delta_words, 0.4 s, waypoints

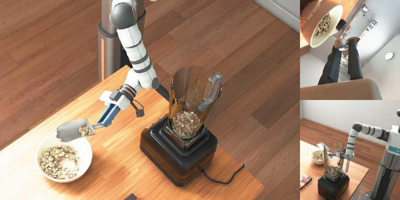R -45 1468 920, -54 24 -81, 58 -59 -56, 21. Camera 1661, 6 82 57, 100 -8 0

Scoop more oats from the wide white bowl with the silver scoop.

R left 7 down 25 near 17 tipaway 8 cw 5 tipright 14 close 21
